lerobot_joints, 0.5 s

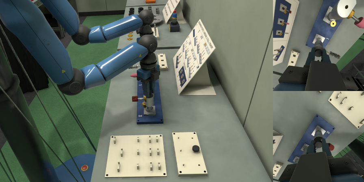R joints -16 10 96 0 -106 75, 482 -99 130, 0 0 -100, -86 -52 0, 24. L joints -8 20 87 0 -106 -82, 549 153 154, 0 0 -100, -100 -1 0, 24. Torso joints 837. Base. Camera 256 -886 707, 17 80 -57, 97 -24 -5
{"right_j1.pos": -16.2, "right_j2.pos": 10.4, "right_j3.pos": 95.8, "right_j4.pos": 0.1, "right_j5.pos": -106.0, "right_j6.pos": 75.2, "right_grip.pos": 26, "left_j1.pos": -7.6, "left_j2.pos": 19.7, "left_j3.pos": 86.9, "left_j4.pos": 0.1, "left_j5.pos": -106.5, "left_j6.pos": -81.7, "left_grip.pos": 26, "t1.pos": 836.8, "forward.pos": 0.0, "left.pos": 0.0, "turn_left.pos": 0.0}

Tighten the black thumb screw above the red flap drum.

{"right_j1.pos": -16.1, "right_j2.pos": 10.3, "right_j3.pos": 95.9, "right_j4.pos": 0.2, "right_j5.pos": -106.1, "right_j6.pos": 143.0, "right_grip.pos": 0, "left_j1.pos": -7.4, "left_j2.pos": 19.5, "left_j3.pos": 87.1, "left_j4.pos": 0.4, "left_j5.pos": -106.5, "left_j6.pos": -145.1, "left_grip.pos": 0, "t1.pos": 836.7, "forward.pos": 0.0, "left.pos": 0.0, "turn_left.pos": 0.0}
